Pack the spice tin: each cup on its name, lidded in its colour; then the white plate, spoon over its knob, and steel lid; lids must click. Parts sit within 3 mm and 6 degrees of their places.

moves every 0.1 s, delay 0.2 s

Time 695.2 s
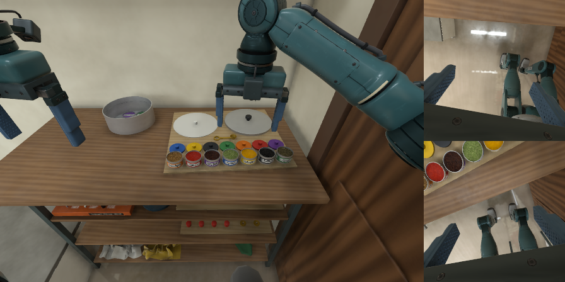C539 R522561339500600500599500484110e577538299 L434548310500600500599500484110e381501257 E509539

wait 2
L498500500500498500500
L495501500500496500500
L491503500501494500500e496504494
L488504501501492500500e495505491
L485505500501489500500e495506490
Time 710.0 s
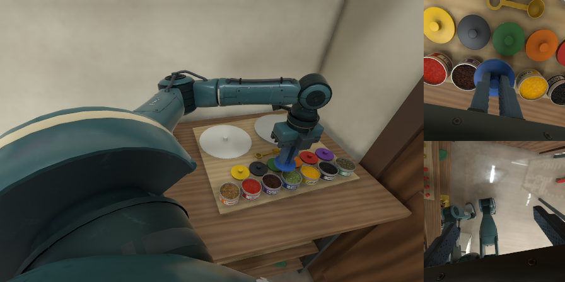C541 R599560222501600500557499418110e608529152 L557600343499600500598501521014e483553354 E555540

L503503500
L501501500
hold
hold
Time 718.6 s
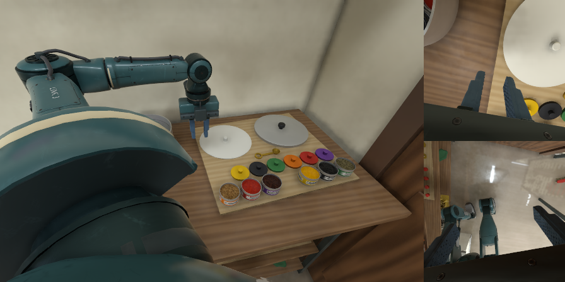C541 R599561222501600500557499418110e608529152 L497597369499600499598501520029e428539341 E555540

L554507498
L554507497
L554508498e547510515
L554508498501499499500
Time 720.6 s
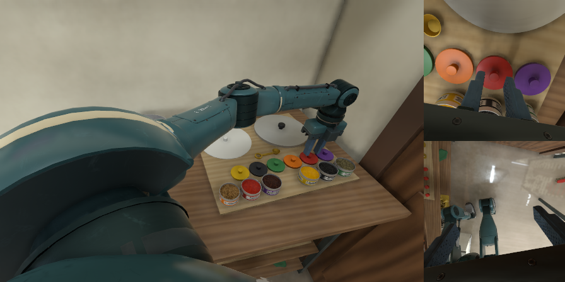C541 R599561222501600500557499418110e608530152 L586612365499600500598501521029e515553342 E555540

L500513500
L500513500
L499508500
L499504500
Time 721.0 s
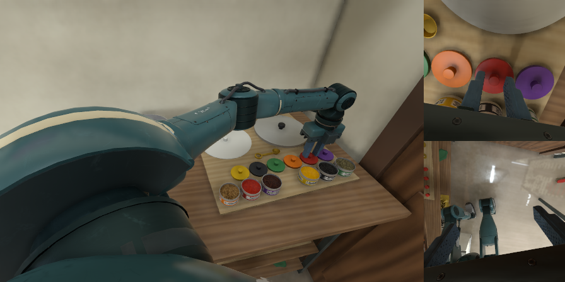C541 R599561222501600500557499418110e608530152 L586616365499600500598501521029e516555341 E555540

L500502500
hold
hold
L500501500500500500471
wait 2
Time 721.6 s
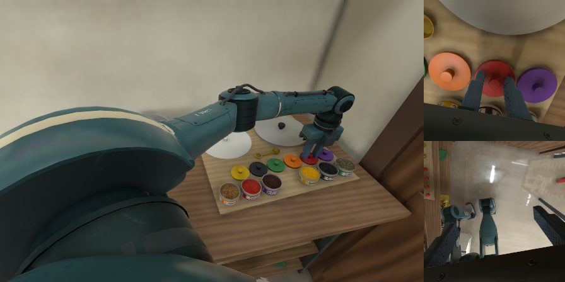C541 R599561222501600500557499418110e608530152 L586617365500600500598500521028e516555341 E555540

hold
hold
hold
L500496500
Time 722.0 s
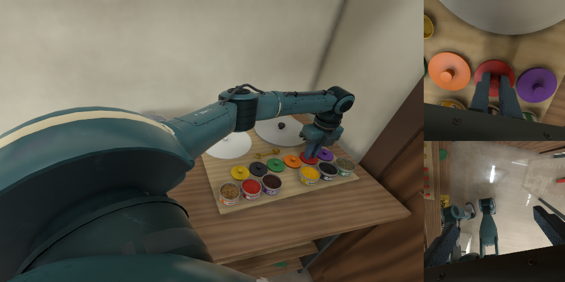C541 R599561222501600500557499418110e608530152 L586617365500600500598500521014e515555341 E555540

L500487500
L495478498
L485476492
L473478486
L464481481e456495521
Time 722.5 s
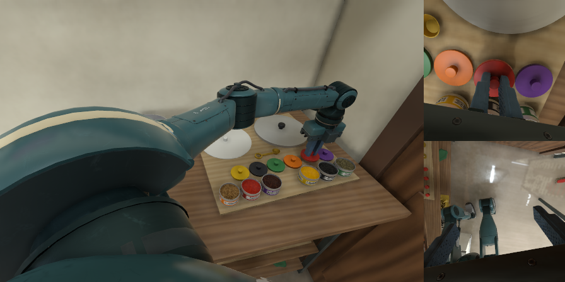C541 R599561222501600500557500418110e608530152 L583609364500600500598500521014e511553344 E555540

L458485478e454494519
L456487477e455495515
L455489477e457497511
L455491476499499500500e457497508
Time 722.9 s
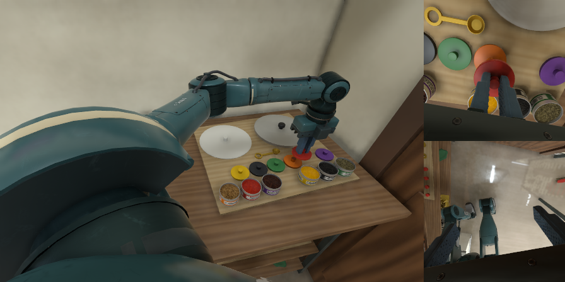C541 R599561222501600500557500418110e608530152 L567602355500600501598500521014e492551352 E555540

L455493476e459497505
L455495476e458495503
L457498477
L459500478
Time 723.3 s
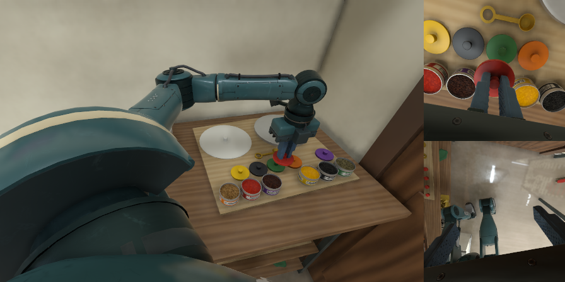C541 R599561222501600500557500418110e608530152 L550599346501600501598499522014e473549355 E555540

L464503481
L471506484
L478508488
L485508492
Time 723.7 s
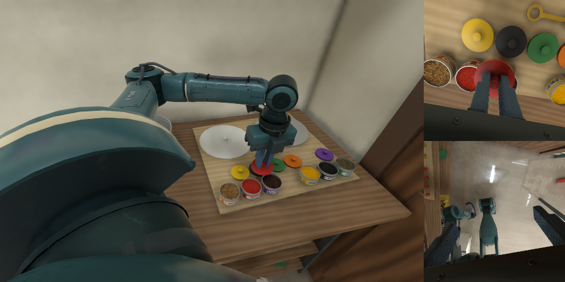C541 R599560222501600500557500418110e608529152 L534599338500600501598500522014e460548354 E555540

L491506496
hold
L499501500
hold
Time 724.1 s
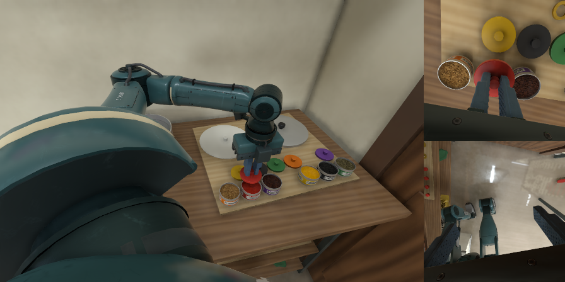C541 R599561222501600500557499418110e608529152 L528602335500600500598500522014e455548353 E555540

hold
L502503491
L504506483
L503508485
L501509493
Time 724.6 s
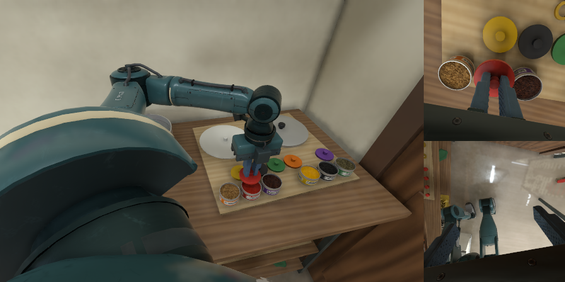C541 R599561222501600500557499418110e608529152 L529603331500600500598500522014e457549353 E555540

L500508499
L500507500
L500507500
L500507500
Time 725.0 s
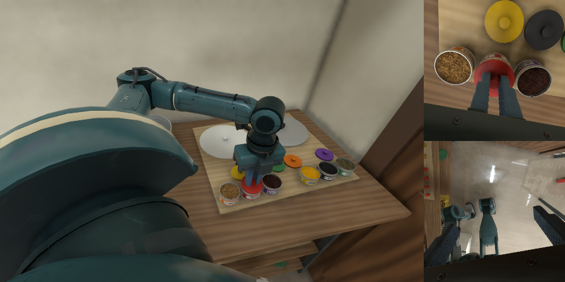C541 R599561222501600500557499418110e608529152 L529607330500600500598500522014e458550353 E555540

L500508500
L500510500
hold
hold
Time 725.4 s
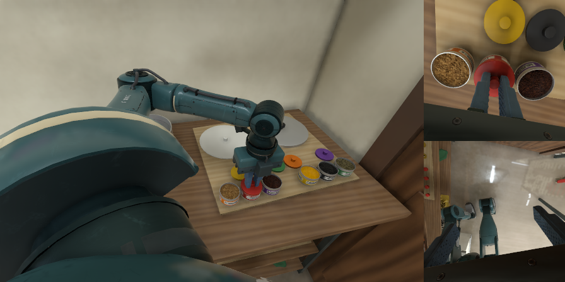C541 R599561222501600500557500418110e608530152 L529608330500600501598500522014e458551354 E555540

hold
L499499499
L499488500
L500472501
L497462503
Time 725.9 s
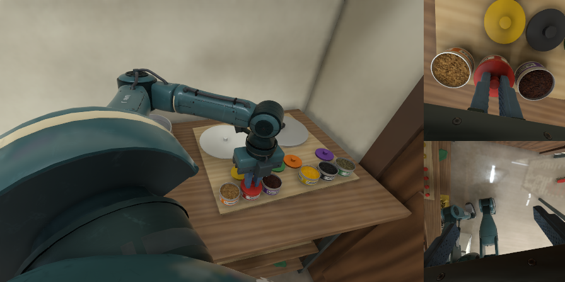C541 R599560222501600500557499418110e608529152 L529605330500600500598500522014e458550353 E555540

L483466513500501500500
L468475525
L459482531
L457487532
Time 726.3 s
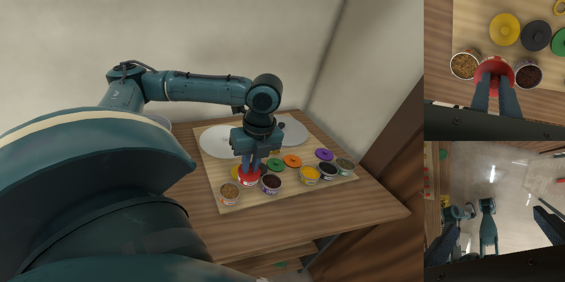C541 R599561222501600500557500418110e608529152 L522593335500600500598500521014e449545351 E555540

L457490533499501501500
L456491534
L456492534
L456493533e469492476
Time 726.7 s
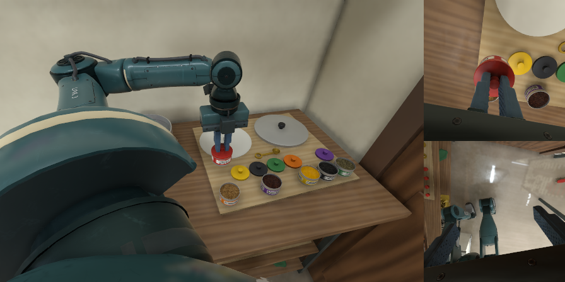C541 R599561222501600500557500418110e608529152 L504588349500600499598500520014e430539342 E555540

L457494533500501500500e474495477
L457495534e478496479
L456496534
L456496533
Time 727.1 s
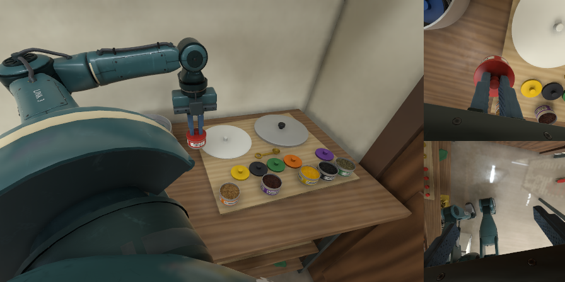C541 R599560222501600500557500418110e608530152 L483585365500600499598500519014e418536332 E555540

R500500500 L457497533500501501500
L459499532
L464500528
L470502523e498503498
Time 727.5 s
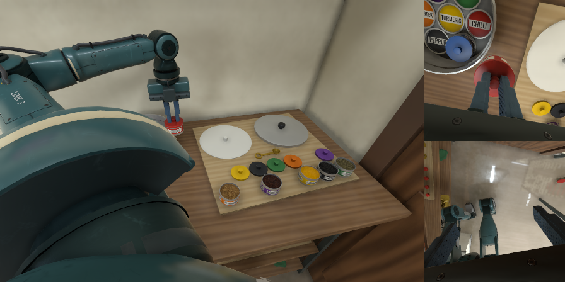C541 R599560222501600500557499418110e608529152 L465584379500600499598500518014e413534326 E555540

L477503518
L483503514
L490502507
L497501502
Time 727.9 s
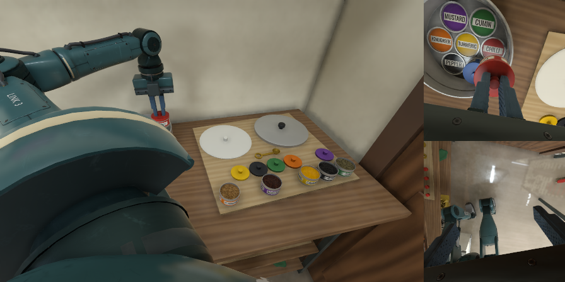C541 R599561222501600500557499418110e608529152 L456586386500600499598500518014e412534326 E555540

L500500500
hold
L500501500
L501507500
L501515501
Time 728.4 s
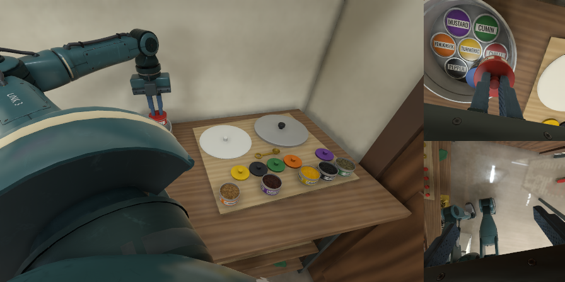C541 R599561222501600500557499418110e608529152 L456586386500600499598500518014e412534326 E555540

L500524501
L499531501
L500533500
L500532500
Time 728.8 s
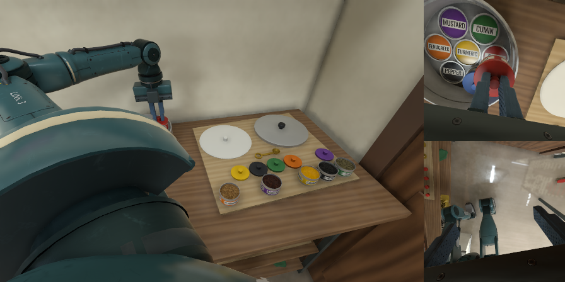C541 R599561222501600500557499418110e608529152 L456596387500600499598501518014e413534326 E555540

L500526499
L500518500
L500511500
L500507500
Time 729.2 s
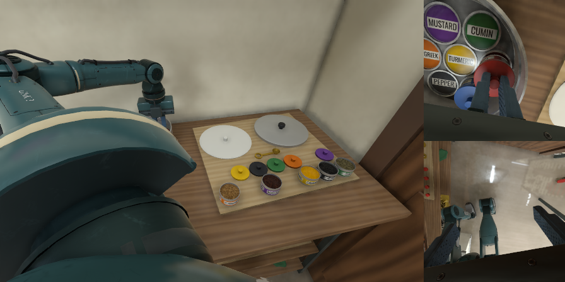C541 R599561222501600500557499418110e608529152 L456607387500600499598500518014e414534328 E555540

L500505500
L500504500
hold
hold
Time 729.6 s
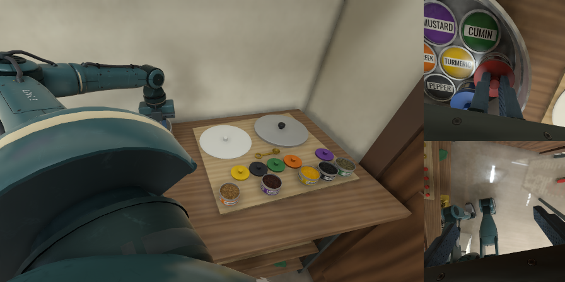C541 R599561222501600500557500418110e608529152 L456609387500600499598500518014e414535328 E555540

L500502500
hold
L500500500
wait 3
L500501500500500500515
hold
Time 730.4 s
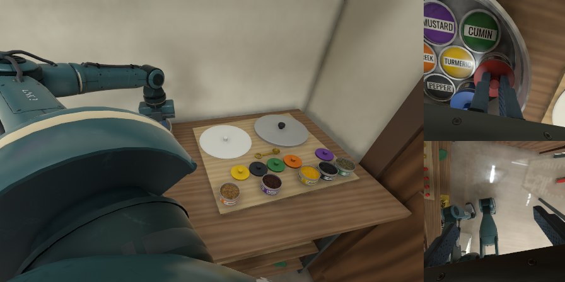C541 R599561222501600500557499418110e608529152 L456609387500600499598500518014e414534328 E555540

hold
L500500500
hold
L500493500
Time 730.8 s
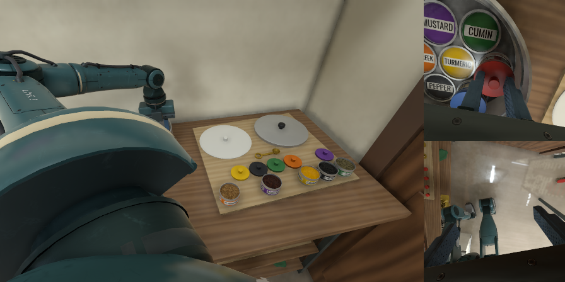C541 R599561222501600500557499418110e608529152 L456609387500600499598500518029e414534328 E555540

L500484500
L500473500
L502467499
L516471497
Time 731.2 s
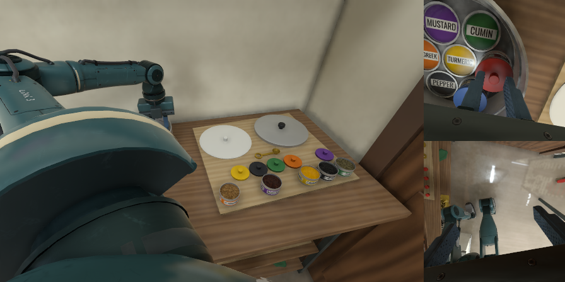C541 R599561222501600500557499418110e608529152 L456603387500600499598500518029e413534327 E555540

L533482493
L545493490
L549500489
L551504489500499500500
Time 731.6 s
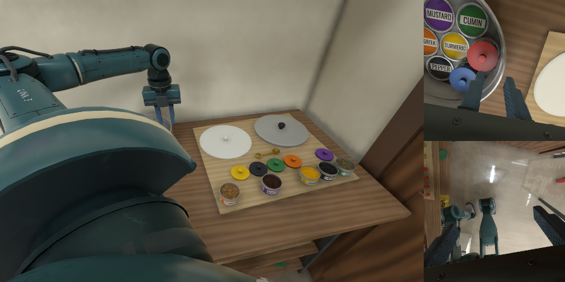C541 R599561222501600500557499418110e608529152 L470594383500600499598501518029e416534330 E555540

L552505489
L551506489
L551506489
L551507489
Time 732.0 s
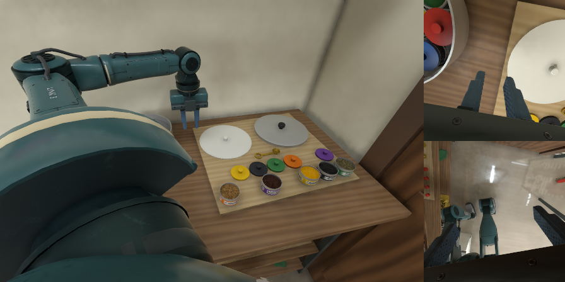C541 R599561222501600500557499418110e608529152 L489596379499600499598501519029e426538340 E555540

L551507489501499500500
L550508489
L550508489
L551509489e541508515
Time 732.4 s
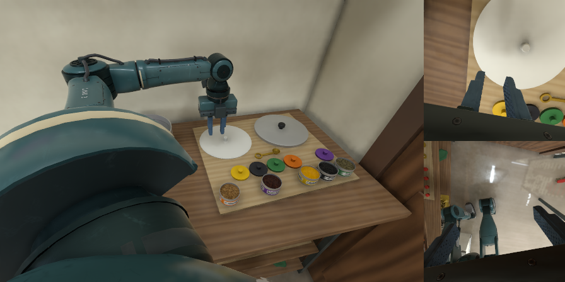C541 R599561222501600500557499418110e608529152 L510599375499600500598501520029e441543348 E555540

L551509489
L551508489
L550509488
L550509488501499499500
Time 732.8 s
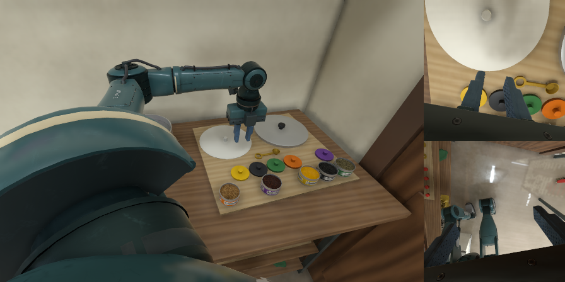C541 R599561222501600500557499418110e608530152 L532603370499600499598501520029e460547354 E555540

L550510489
L548510490
L545510490
L539508491
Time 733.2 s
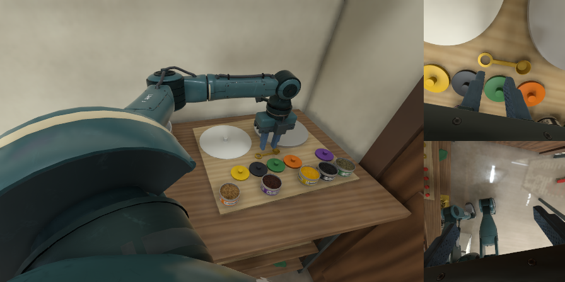C541 R599561222501600500557499418110e608530152 L556608365499600500598501521029e479552354 E555540

L533507492e533500494
L525506495e524501494
L519505496e518501495
L510503498e510501497
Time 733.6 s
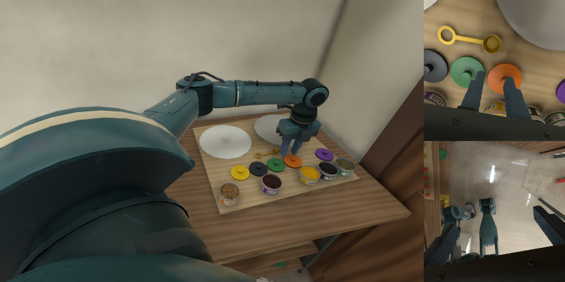C541 R599561222501600500557499418110e608530152 L568611362499600500598501521029e494553351 E555540

L504501499
L500500500
hold
hold
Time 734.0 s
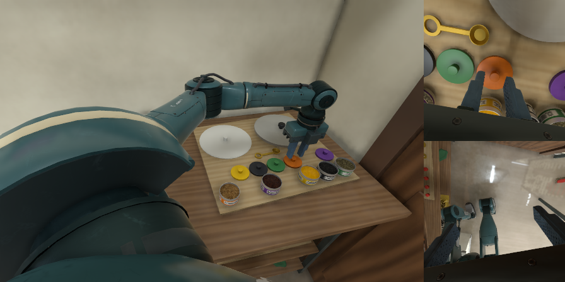C541 R599560222501600500557499418110e608529152 L570611361500600500598500521029e496553351 E555540

hold
L500507500
L500514500
L500514499
L500509500
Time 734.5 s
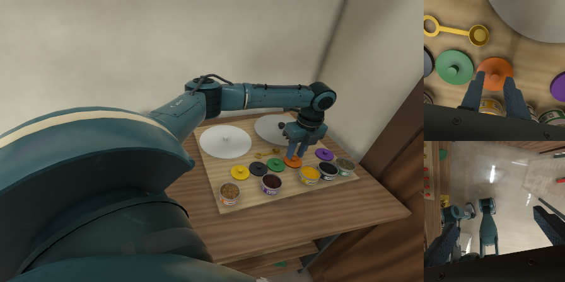C541 R599560222501600500557499418110e608529152 L570615361500600500598500521029e496554350 E555540

L500505500
hold
hold
L500501499500500500471
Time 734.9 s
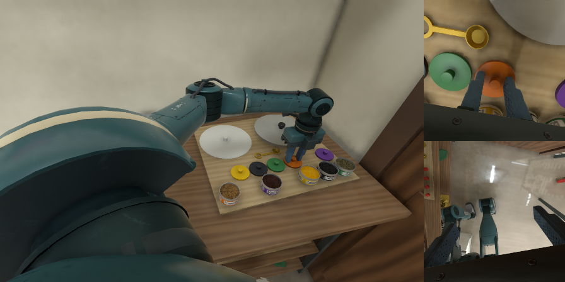C541 R599560222501600500557499418110e608529152 L570616361500600500598500521029e497555350 E555540

hold
L500501500
hold
hold
hold
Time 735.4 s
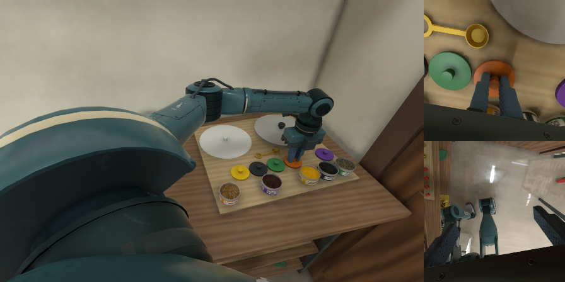C541 R599560222501600500557499418110e608529152 L570616361500600500598500521014e497555350 E555540

L500495500
L500487500
L495479498
L485478492
L474480486
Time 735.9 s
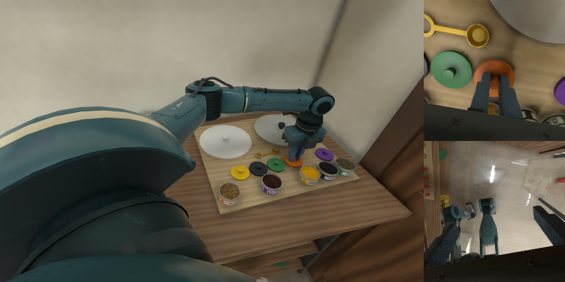C541 R599560222501600500557499418110e608529152 L569611361500600500598500521014e495554351 E555540

L464484481
L458487479e460493507
L456490477e458492505
L456492476e459494502
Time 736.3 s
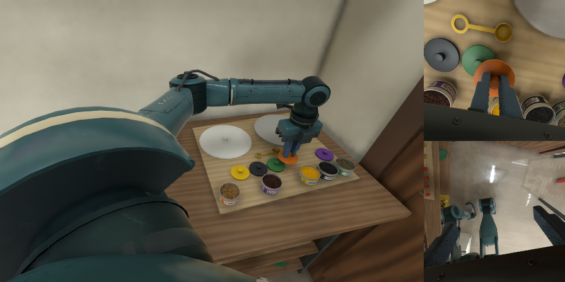C541 R599561222501600500557500418110e608529152 L556604353500600501598500521014e481551354 E555540

L456494477e458493500
L456494477
L456496476
L457497477
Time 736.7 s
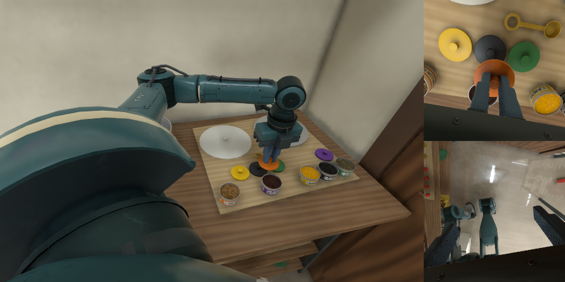C541 R599560222501600500557499418110e608530152 L539601345500600501598500521014e463548354 E555540

L460499478
L465501481
L470502485
L477503488499500500500
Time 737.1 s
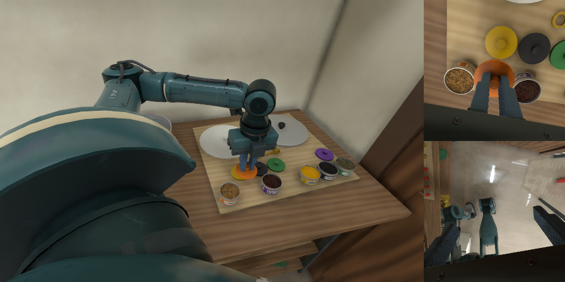C541 R599560222501600500557500418110e608529152 L520600334500600501598500521014e447545351 E555540

L484504491
L490504495
L496502498
hold
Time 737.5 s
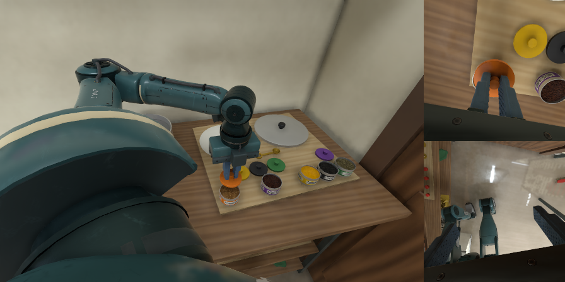C541 R599560222501600500557499418110e608529152 L513602331500600500598500521014e440543348 E555540

hold
L502503492
L504507484
L504509487
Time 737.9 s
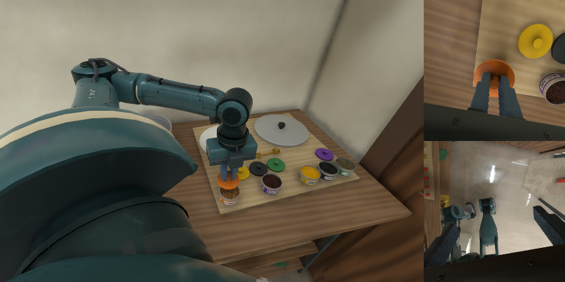C541 R599560222501600500557499418110e608529152 L513602330500600500598500521014e440543348 E555540

L502509494
L500509498
L500508499
L500507500
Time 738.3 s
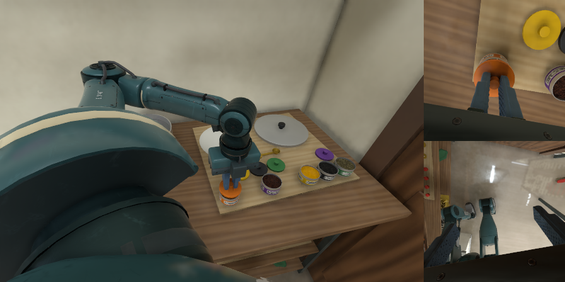C541 R599560222501600500557499418110e608529152 L514606325500600500598500521014e443545349 E555540

L500507501
L500509500
L500509500
L500509500
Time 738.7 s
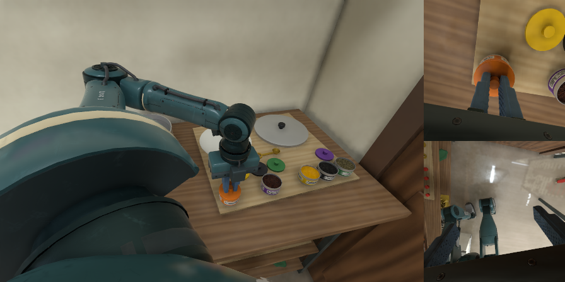C541 R599560222501600500557500418110e608529152 L514608326500600500598500521014e443546349 E555540

hold
hold
L500499500
L500487500
L501472502
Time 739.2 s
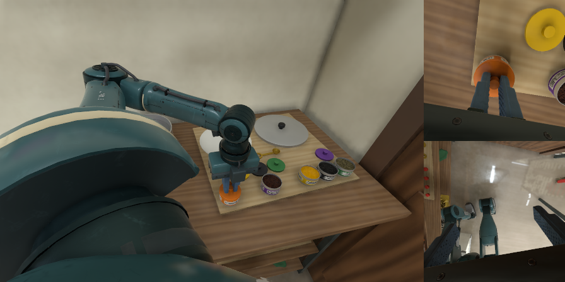C541 R599560222501600500557500418110e608530152 L514608326500600500598500521014e443546349 E555540

L499464506
L489468520
L476477534
L464484538
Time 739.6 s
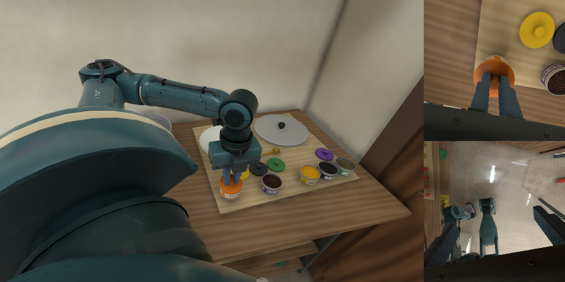C541 R599560222501600500557500418110e608529152 L512596329500600500598500521014e439542348 E555540

L458487535
L455490532500501501500
L453491531e465491467
L452492529e468494466
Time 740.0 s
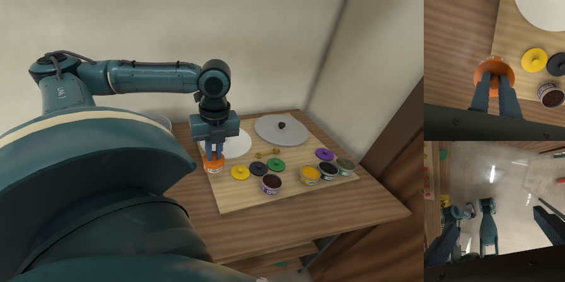C541 R599560222501600500557500418110e608529152 L496590344500600500598500521014e421536335 E555540

L452493528500500500500e474495468
L451494527e477494469
L451495527e483494473
L450496526500501501500e486496476
